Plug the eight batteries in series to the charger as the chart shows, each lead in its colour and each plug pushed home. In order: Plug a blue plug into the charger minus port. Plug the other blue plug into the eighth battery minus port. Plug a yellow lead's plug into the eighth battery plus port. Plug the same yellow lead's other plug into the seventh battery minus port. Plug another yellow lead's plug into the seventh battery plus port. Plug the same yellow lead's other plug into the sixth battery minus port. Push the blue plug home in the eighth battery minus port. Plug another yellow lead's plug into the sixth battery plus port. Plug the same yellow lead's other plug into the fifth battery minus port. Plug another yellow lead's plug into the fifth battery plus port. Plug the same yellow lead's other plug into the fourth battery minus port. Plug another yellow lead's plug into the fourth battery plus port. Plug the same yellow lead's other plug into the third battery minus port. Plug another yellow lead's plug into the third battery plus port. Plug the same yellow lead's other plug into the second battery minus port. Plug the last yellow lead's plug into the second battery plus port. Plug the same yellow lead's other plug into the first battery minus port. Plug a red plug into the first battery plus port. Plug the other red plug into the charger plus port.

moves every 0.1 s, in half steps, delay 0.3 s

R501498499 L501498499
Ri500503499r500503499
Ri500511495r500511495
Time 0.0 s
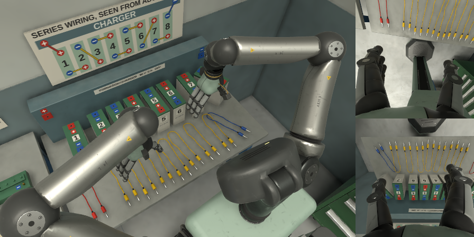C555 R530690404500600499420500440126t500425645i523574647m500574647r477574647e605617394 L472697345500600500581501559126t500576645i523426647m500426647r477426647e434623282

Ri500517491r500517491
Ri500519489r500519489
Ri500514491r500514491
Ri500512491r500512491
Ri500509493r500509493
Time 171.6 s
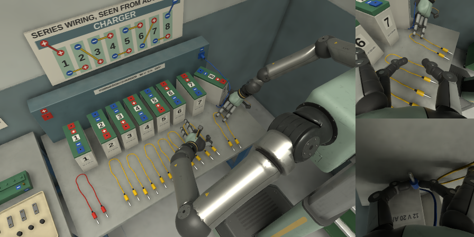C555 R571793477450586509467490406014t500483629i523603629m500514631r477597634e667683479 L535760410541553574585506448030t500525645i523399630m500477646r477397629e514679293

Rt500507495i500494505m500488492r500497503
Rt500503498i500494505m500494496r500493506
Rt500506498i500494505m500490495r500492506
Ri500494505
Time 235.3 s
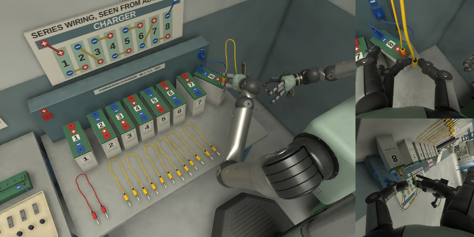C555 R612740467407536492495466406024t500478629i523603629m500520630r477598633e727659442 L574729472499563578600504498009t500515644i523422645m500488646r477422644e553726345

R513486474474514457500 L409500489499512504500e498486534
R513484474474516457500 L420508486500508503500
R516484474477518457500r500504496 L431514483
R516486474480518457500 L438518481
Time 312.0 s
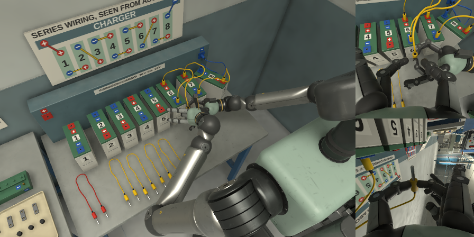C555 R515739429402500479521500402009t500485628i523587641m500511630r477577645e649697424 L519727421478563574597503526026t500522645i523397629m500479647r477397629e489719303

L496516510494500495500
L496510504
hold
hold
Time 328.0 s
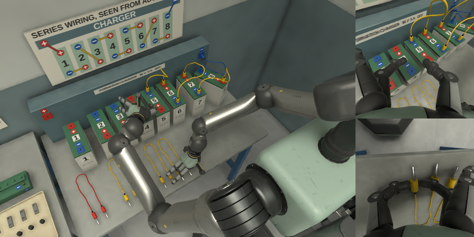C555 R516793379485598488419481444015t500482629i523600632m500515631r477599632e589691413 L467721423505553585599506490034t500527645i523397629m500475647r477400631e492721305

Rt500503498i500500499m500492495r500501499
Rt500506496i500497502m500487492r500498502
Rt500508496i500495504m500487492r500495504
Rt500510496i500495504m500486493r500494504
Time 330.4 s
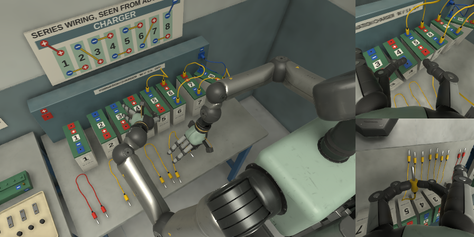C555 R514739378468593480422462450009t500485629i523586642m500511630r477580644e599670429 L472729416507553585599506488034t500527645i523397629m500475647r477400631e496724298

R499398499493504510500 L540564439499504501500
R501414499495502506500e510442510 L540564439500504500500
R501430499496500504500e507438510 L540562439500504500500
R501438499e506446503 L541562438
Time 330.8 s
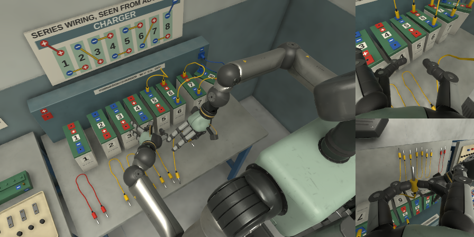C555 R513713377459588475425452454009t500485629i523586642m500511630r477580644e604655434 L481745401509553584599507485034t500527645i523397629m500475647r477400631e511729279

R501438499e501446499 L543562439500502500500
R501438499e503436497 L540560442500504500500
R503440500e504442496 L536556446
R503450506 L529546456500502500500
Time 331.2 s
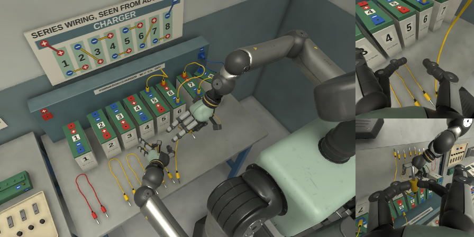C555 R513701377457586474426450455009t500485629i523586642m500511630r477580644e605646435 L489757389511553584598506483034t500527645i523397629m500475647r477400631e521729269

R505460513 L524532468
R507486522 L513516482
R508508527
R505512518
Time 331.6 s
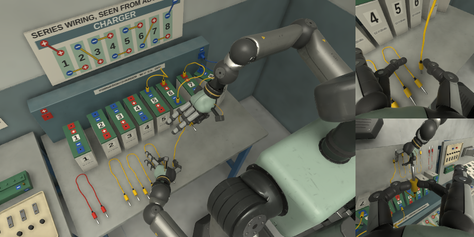C555 R513689378457586474426450455009t500485629i523586642m500511630r477580644e606634434 L496768379513553584598506481034t500527645i523397629m500475647r477400631e531727260

hold
hold
hold
hold
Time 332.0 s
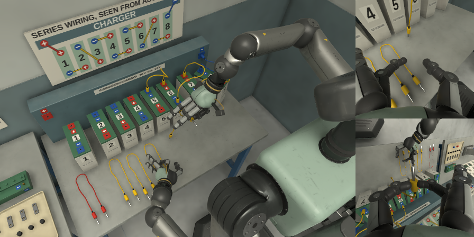C555 R513690383457586474426450455009t500485629i523586642m500511630r477580644e608635435 L497769378513553584598506481034t500527645i523397629m500475647r477400631e533727258

hold
hold
hold
hold
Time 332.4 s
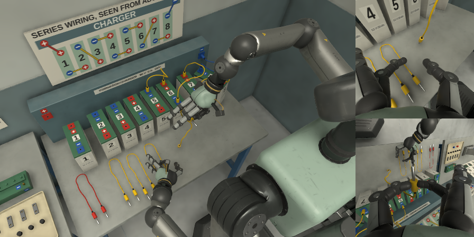C555 R513690382457586474426450455009t500485629i523586642m500511630r477580644e608635435 L497769378513553584598506481034t500527645i523397629m500475647r477400631e533727258

hold
hold
hold
hold
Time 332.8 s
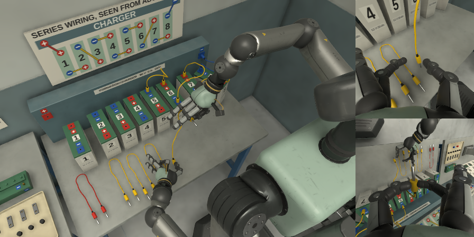C555 R513690382457586474426450455009t500485629i523586642m500511630r477580644e608635435 L496769378513553584598506481034t500527645i523397629m500475647r477400631e533727258

hold
hold
hold
hold
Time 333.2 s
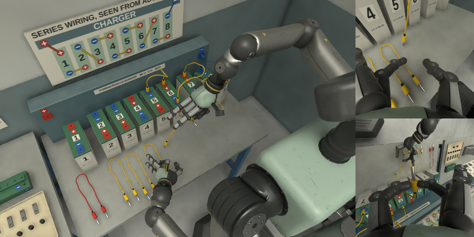C555 R513690382457586474426450455009t500485629i523586642m500511630r477580644e608635435 L496769378513553584598506481034t500527645i523397629m500475647r477400631e533727258

hold
R503504500
R503508500
R504506498
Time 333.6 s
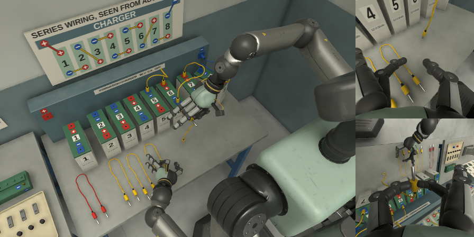C555 R513690382457586474426450455009t500485629i523586642m500511630r477580644e608635435 L496769378513553584598506481034t500527645i523397629m500475647r477400631e533727258

R504502498
hold
hold
hold
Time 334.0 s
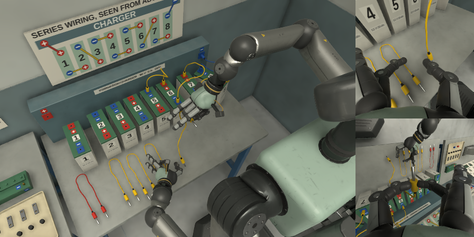C555 R513691382457586474426450455009t500485629i523586642m500511630r477580644e608635436 L496769378513553584598506481034t500527645i523397629m500475647r477400631e533727258

hold
hold
hold
hold
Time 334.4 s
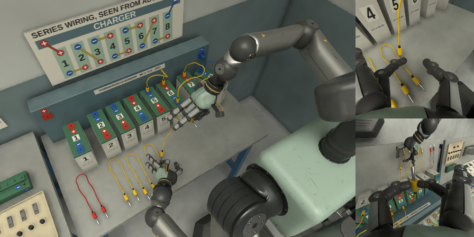C555 R514691382457586474426450455009t500485629i523586642m500511630r477580644e608636436 L496769378513553584598506481034t500527645i523397629m500475647r477400631e533727258

hold
hold
hold
hold
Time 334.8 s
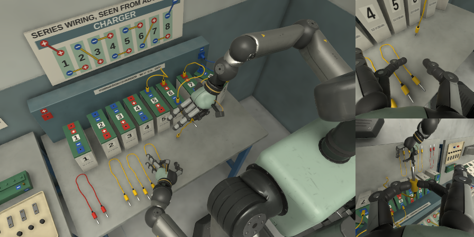C555 R514691382457586474426450455009t500485629i523586642m500511630r477580644e608636436 L496769378513553584598506481034t500527645i523397629m500475647r477400631e533727258

hold
hold
hold
hold
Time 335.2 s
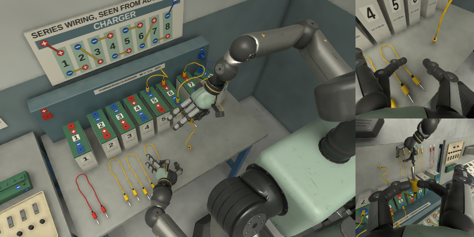C555 R514691382457586474426450455009t500485629i523586642m500511630r477580644e608636436 L496769378513553584598506481034t500527645i523397629m500475647r477400631e533727258

hold
hold
hold
hold
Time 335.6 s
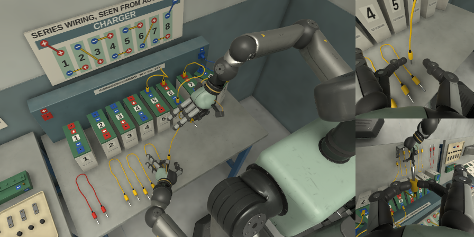C555 R514691382457586474426450455009t500485629i523586642m500511630r477580644e608636436 L496769378513553584598506481034t500527645i523397629m500475647r477400631e533727258

hold
hold
hold
hold
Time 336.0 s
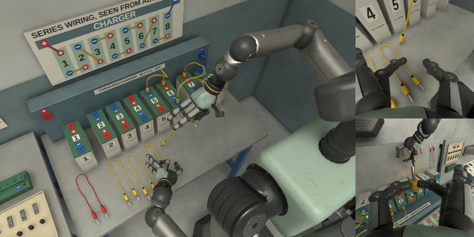C555 R513691382457586474426450455009t500485629i523586642m500511630r477580644e608636436 L496769378513553584598506481034t500527645i523397629m500475647r477400631e533727258

hold
hold
hold
hold
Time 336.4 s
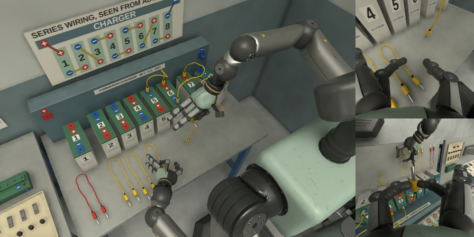C555 R514691382457586474426450455009t500485629i523586642m500511630r477580644e608636436 L496769378513553584598506481034t500527645i523397629m500475647r477400631e533727258

hold
hold
hold
L505504521503498508500
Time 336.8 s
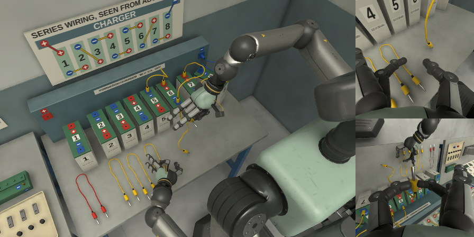C555 R514691382457586474426450455009t500485629i523586642m500511630r477580644e608636436 L496769378513553584598506481034t500527645i523397629m500475647r477400631e533727258

L509510544508494518500
L514516562511492524500
L514518573512490528500
L514518579513488531500
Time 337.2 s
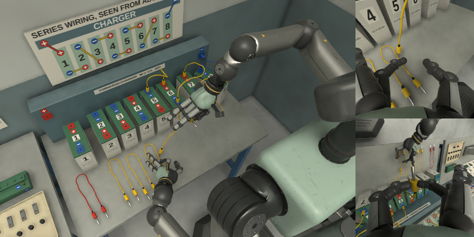C555 R513691382457587474426450455009t500485629i523586642m500511630r477580644e608636436 L497770381510552585598511482034t500527645i523397629m500475647r477400631e534727259

L516520577511486532500
L513520575508488529500
L508518568507490522500
L501516555505492513500
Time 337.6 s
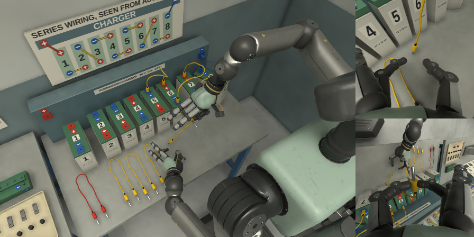C555 R514691382457586474426450455009t500485629i523586642m500511630r477580644e608636436 L499774397494544589595531491034t500527645i523397629m500475647r477400631e545730269

L499514540
L498508520
hold
L501498499
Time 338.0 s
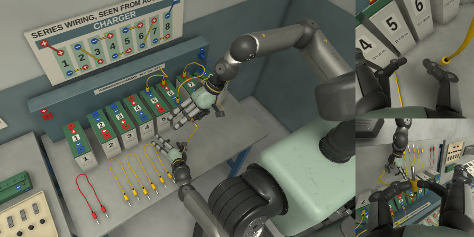C555 R514691382457586474426450455009t500485629i523586642m500511630r477580644e608635436 L500778410483539590590544498034t500527645i523397629m500475647r477400631e551732280

hold
hold
hold
hold
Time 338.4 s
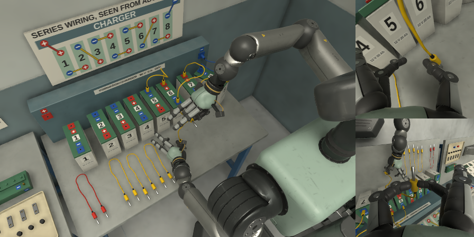C555 R514691382457586474426450455009t500485629i523586642m500511630r477580644e608635436 L500779412482539590590544499034t500527645i523397629m500475647r477400631e551732283

hold
hold
hold
hold
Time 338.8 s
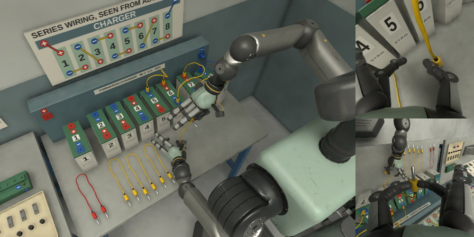C555 R514691382457586474426450455009t500485629i523586642m500511630r477580644e608635436 L500779412482539590590544499034t500527645i523397629m500475647r477400631e551732283

R501498499
hold
hold
hold
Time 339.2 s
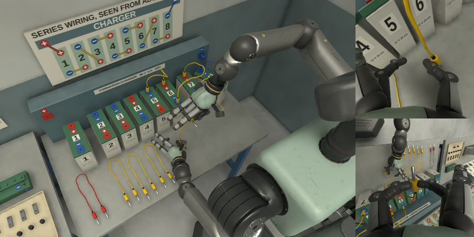C555 R514691382457586474426450455009t500485629i523586642m500511630r477580644e608636436 L500779412482539590590544499034t500527645i523397629m500475647r477400631e551732283

hold
hold
hold
L504498496501502493500
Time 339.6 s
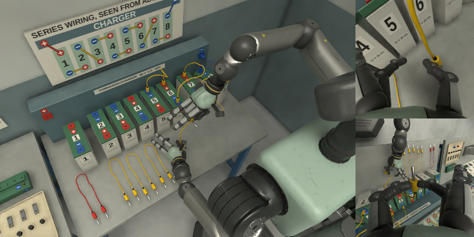C555 R514691382457586474426450455009t500485629i523586642m500511630r477580644e608635436 L500779412482539590590544499034t500527645i523397629m500475647r477400631e551732283

L510498493501502482500
L514496488502500474500
L517496488500500470500
L519496488500502467500
L517496488500502467500
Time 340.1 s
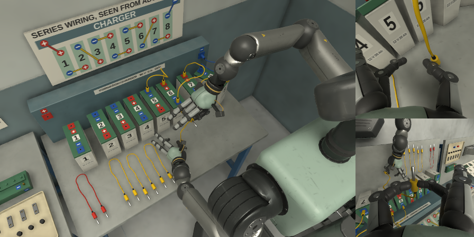C555 R514691382457586474426450455009t500485629i523586642m500511630r477580644e608635436 L501779411485540591592538498034t500527645i523397629m500475647r477400631e550732283

L517496488497500468500
L517496488497500468500
L518496489497500468500
L517496488497500470500
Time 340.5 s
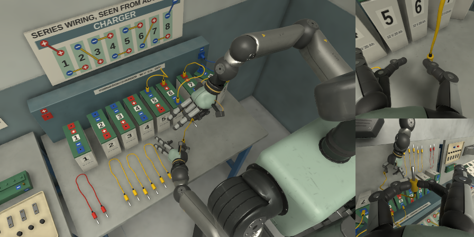C555 R514691382457586474426450455009t500485629i523586642m500511630r477580644e608635436 L505778409496542590599513498034t500527645i523397629m500475647r477400631e550732282

L515496490498500476500
L511498491498500482500
L504498496500502489500
L501498499
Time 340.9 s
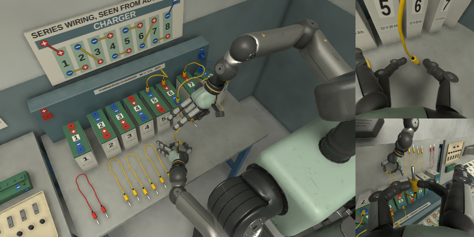C555 R514691382457586474426450455009t500485629i523586642m500511630r477580644e608635436 L508778407505544590600492498034t500527645i523397629m500475647r477400631e549732282

L501498499500500500500
hold
hold
hold
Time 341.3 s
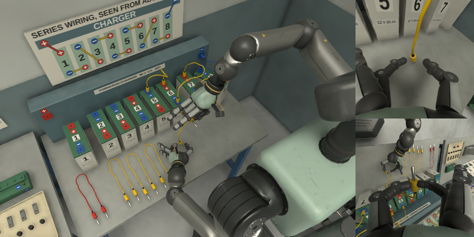C555 R514691382457586474426450455009t500485629i523586642m500511630r477580644e608635436 L509778406509544589599483498034t500527645i523397629m500475647r477400631e548733283

hold
hold
hold
hold
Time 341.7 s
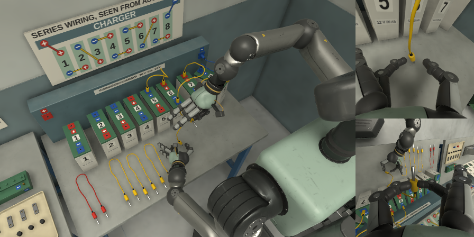C555 R514691382457586474426450455009t500485629i523586642m500511630r477580644e608635436 L509778406509544589599483498034t500527645i523397629m500475647r477400631e548732283

hold
hold
hold
L500498500e478502488
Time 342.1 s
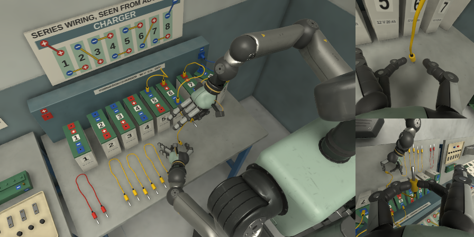C555 R514691382457586474426450455009t500485629i523586642m500511630r477580644e608635436 L509778406509544589599483498034t500527645i523397629m500475647r477400631e548732283

Le454500471
L500498500e439498463
Le436496466
Le437494469
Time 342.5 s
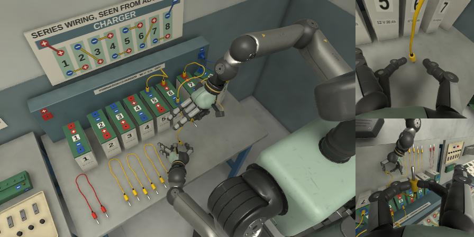C555 R514691382457586474426450455009t500485629i523586642m500511630r477580644e608636436 L509778406509544589599483498034t500527645i523397629m500475647r477400631e547733281

L501498499e435492473
Le434490477
R501500499 L503496500499498499500e450490484
R501504499 L503494500496490499500e490496493
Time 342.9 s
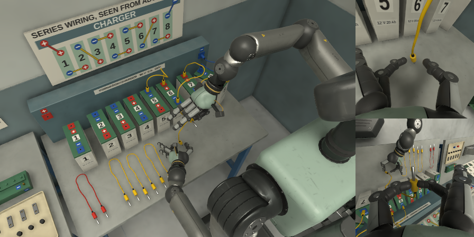C555 R513691382457586474426450455009t500485629i523586642m500511630r477580644e608636436 L509778406509545589599483498034t500527645i523397629m500475647r477400631e530731272

R504506498 L506494500493480496500
R504504498 L511494500490474493500
L511494500487470493500
L508494500487468493500
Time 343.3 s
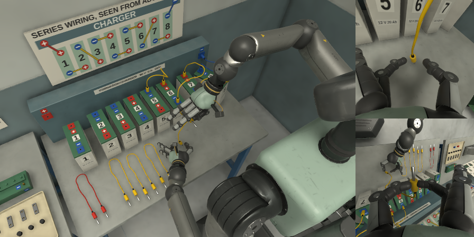C555 R513692382457586474426450455009t500485629i523586642m500511630r477580644e608636436 L509777406507546589598482502034t500527645i523397629m500475647r477400631e525730269

L507494498490466493500
L508492500491466495500
L508494500491466495500
L508494500491466495500e561498532
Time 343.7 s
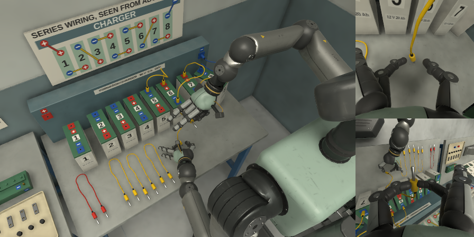C555 R514692382457586474426450455009t500485629i523586642m500511630r477580644e608636436 L511777406491554584595478524034t500527645i523397629m500475647r477400631e537731270

L508494500493468496500
L506496500496474496500e532498527
R501498499 L504496498499482499500
hold
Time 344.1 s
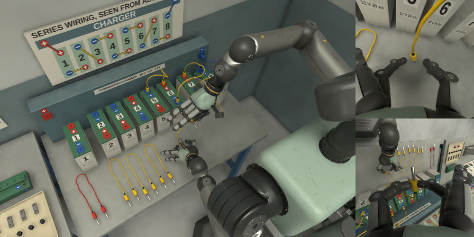C555 R514692382457586474426450455009t500485629i523586642m500511630r477580644e608636436 L512775406474560576584476548034t500527645i523397629m500475647r477400631e552731275

hold
hold
hold
hold
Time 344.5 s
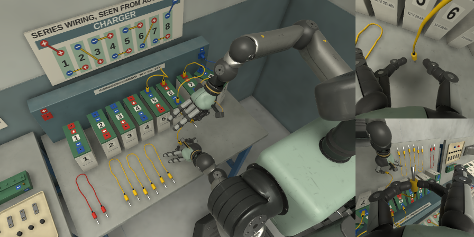C555 R514692382457586474426450455009t500485629i523586642m500511630r477580644e608636436 L512775406465562570577476559034t500527645i523397629m500475647r477400631e557730279

hold
hold
R501498496
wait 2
L495508506501500496500
L491518513504500490500
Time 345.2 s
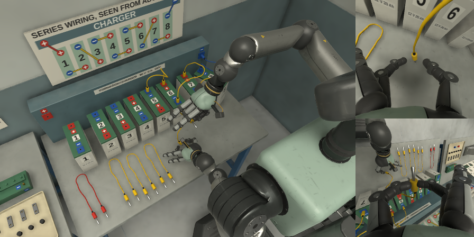C555 R514692382457586474426450455009t500485629i523586642m500511630r477580644e608636436 L512775406465562570577476559034t500527645i523397629m500475647r477400631e557730279

L488520516505500488500
L491520516505500491500
L491516516
L493514513e484506518
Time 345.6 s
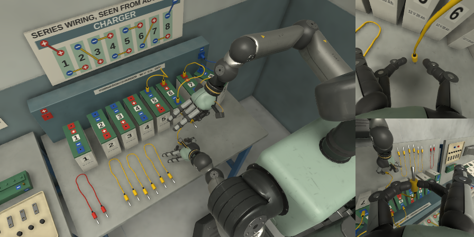C555 R514692382457586474426450455009t500485629i523586642m500511630r477580644e608636436 L511778408467562571575471559034t500527645i523397629m500475647r477400631e556731280

L498506509
Lr500498499
Lr500498498
Lt500499500m500502500r500499499
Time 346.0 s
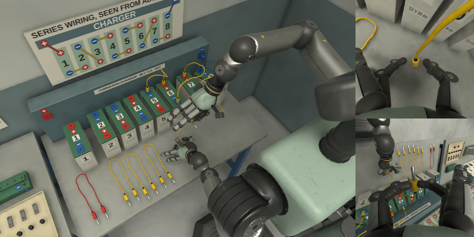C555 R514692382457586474426450455009t500485629i523586642m500511630r477580644e608636436 L509781411469562572575469559034t500527645i523397629m500475647r477399630e553732283

Lt500496500m500505500
hold
Lt500496500m500505500
Lt500496500m500505500
